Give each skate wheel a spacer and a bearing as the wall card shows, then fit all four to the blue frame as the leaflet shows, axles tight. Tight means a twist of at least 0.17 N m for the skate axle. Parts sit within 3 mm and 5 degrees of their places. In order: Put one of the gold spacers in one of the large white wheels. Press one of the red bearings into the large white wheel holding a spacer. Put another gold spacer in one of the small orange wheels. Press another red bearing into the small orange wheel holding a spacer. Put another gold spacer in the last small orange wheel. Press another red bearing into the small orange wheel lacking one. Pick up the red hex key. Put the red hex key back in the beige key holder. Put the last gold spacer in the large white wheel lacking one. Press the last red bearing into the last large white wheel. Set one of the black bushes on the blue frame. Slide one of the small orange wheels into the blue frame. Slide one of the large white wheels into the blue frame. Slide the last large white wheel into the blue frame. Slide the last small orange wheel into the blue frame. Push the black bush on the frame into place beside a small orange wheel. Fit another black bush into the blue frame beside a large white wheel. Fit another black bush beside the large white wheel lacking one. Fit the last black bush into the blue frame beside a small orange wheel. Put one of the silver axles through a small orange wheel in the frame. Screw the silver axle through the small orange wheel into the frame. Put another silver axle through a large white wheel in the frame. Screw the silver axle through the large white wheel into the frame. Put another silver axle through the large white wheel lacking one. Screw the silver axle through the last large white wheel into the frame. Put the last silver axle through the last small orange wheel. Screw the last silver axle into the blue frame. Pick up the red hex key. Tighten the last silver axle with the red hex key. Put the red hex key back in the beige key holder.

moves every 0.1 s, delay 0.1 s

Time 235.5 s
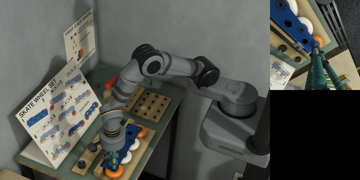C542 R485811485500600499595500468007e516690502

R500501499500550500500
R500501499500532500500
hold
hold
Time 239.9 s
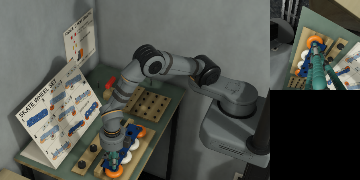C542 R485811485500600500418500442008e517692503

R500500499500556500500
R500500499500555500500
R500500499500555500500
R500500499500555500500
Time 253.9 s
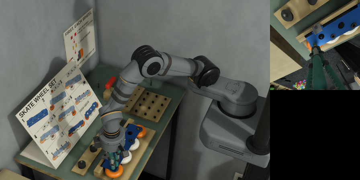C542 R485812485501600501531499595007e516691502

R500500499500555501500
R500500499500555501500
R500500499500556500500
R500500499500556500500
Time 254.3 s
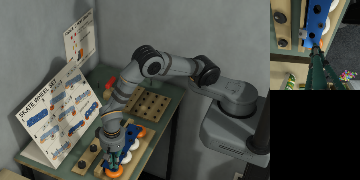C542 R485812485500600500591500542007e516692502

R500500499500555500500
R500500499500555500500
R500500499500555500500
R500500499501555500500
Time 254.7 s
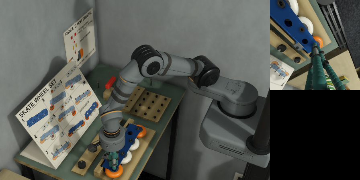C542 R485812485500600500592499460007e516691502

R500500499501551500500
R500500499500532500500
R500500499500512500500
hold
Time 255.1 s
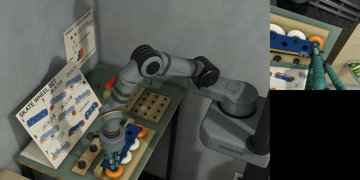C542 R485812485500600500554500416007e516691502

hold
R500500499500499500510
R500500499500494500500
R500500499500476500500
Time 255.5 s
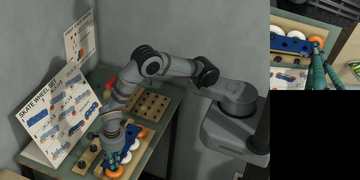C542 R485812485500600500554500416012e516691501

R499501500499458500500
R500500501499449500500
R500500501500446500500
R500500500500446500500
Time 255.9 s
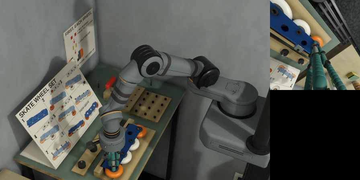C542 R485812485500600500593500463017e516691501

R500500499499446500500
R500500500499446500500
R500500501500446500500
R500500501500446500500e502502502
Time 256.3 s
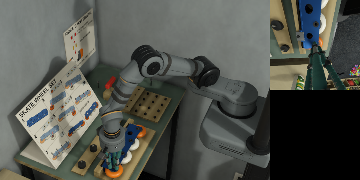C542 R485812485500600500591500542017e516691502

R500500500500446499500
R500500500500446499500
R500500500500447500500
R500500500499446500500
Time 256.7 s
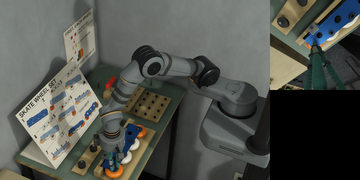C542 R485812485500600500532500595017e516692502

R500500500500446499500
R500500500500446499500
R500500500500446500500
R500500500499446500500
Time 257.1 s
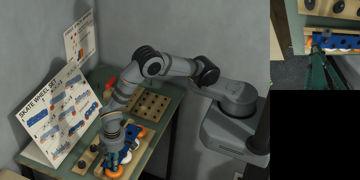C542 R485812485500600500453500588017e517692502

R500500500499446500500
R500500500500446500500
R500500500500447500500
R500500500500446499500
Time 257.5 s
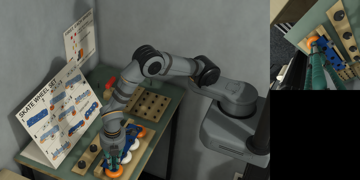C542 R485812485499600500404499527017e517692502

R500500500500446499500
R500500500500446500500
R500500500500450500496
R500500500500466500500
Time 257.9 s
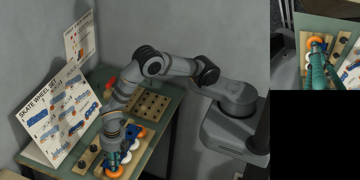C542 R485812485500600500414500449017e517692502

R500500499500489500483
R500500500500519500500
R500500499500543500500e501502501
R500500499500553500500
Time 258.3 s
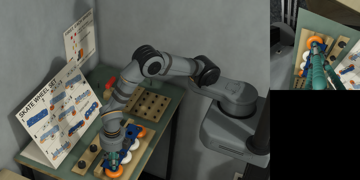C542 R485812485500600500413500450009e517692502

R500500499500554501500
R500500499500554500500
R500500499500554500500
R500500499500555500500
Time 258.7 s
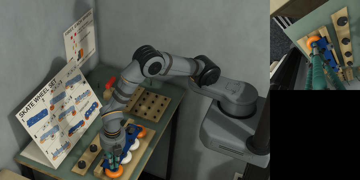C542 R485812485500600500404500528007e517692502

R500500499500555500500
R500500499500554500500
R500500499500554500500
R500500499500554501500
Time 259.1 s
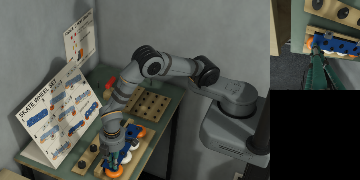C542 R485812485500600501455500589007e517692502

R500500499500554501500
R500500499500554500500e501502502
R500500499500555500500
R500500499500555501500
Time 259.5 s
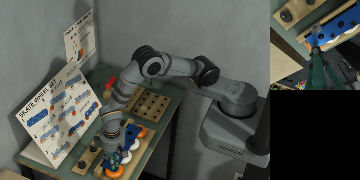C542 R485812485501600501534499594007e516692502

R500500499500554501500
R500500499500554500500
R500500499500555500500
R500500499500555500500
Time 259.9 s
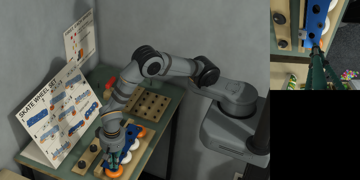C542 R485812485500600500592500539007e516692502

R500500499500555500500
R500500499500554500500
R500500499500554500500
R500500499501555500500
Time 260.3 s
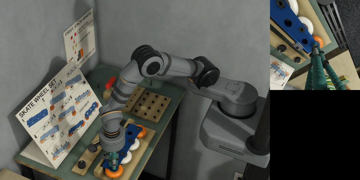C542 R485812485500600500592500461008e516691502

R500500499501552500500
R500500499500533500500
hold
R500500499500502500500
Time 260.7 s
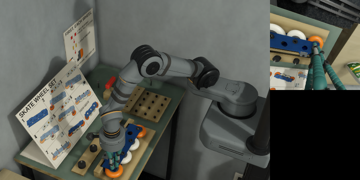C542 R485812485500600500554500416008e516691501

hold
hold
R500500499500500500513
hold
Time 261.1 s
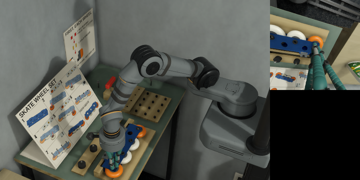C542 R485812485500600500553500415008e516691501

hold
hold
R500498501
R500489501
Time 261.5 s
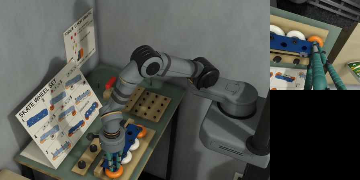C542 R485812485500600500553500416021e516691501

R501480504500499500500
R503478519500495500500
R504481535500492500500
R505490547499491500500
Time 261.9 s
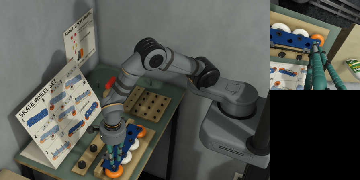C542 R485804490500600500558500418021e518685505

R506498552500490499500
R506502553500490499500
R505502552500491500500e505500538
R506503552500491500500
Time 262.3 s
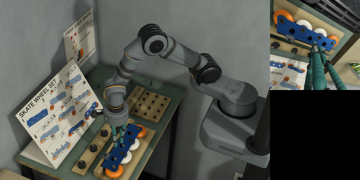C542 R487803512500600499569500427021e521681520

R507503553500491500500
R506503553500491500500
R505502552500490500500
R506502553501490499500
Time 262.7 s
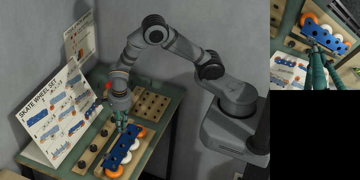C542 R490804535500600499578500438021e523682536

R506502553501491500500
R506503553500491500500
R506503552500490500500
R506503553500490500500
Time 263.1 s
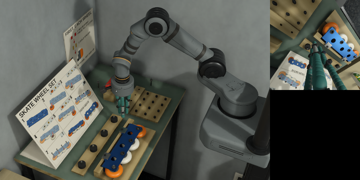C542 R493805558500600499586499450021e526683552

R505502553501491500500
R506502553501491500500
R506502552500490500500
R506503552500490500500
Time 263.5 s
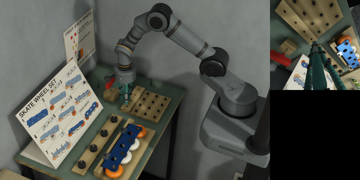C542 R495806582501600499593499463021e529686567

R506503553501491501500
R506503553501491501500
R506503553500490500500
R506503553500490500500
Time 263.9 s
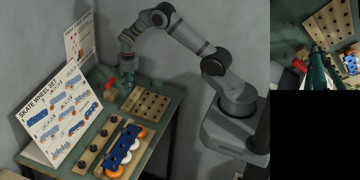C542 R498807605500600499597499477021e533692581

R506503552501491501500
R505503548501491501500
R505504541501490500500
R503507529501490500500
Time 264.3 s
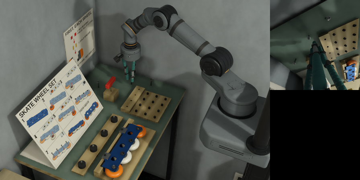C542 R501809626500600499600500491021e537702593

R501509518501491500500
R500506509
R500502503501498501500
hold
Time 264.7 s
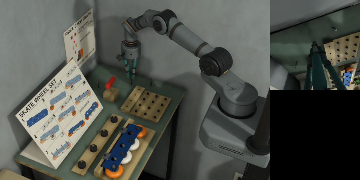C542 R501811633501600500600499501021e538709597

hold
R499504500
R499508500
R499508500
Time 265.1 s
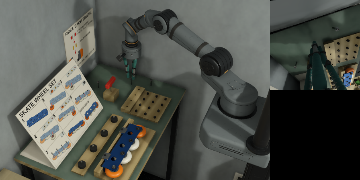C542 R501813633500600500600500502021e538709597

R499506501
R500504500
R500503500
R500501500
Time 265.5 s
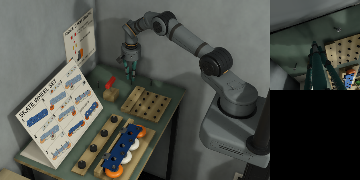C542 R501815633500600500600500502021e537711597

hold
R500500500500500500479
hold
hold
hold
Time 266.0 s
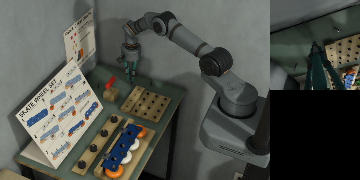C542 R501815633500600500600500502015e537712597

hold
hold
hold
hold
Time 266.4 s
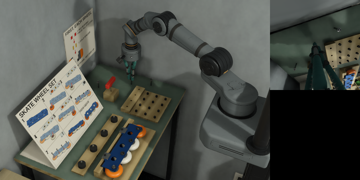C542 R501815633500600500600500502009e537711597

R500499500
R500491498500497500500
R500483493500494500500
R499482479500488500500
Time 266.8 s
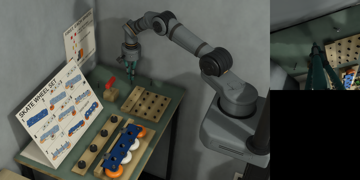C542 R501814633500600500600500503008e538710597

R498486465500483499500e501474482
R497490457500481499500
R498494454499481499500
R497495454498481500500
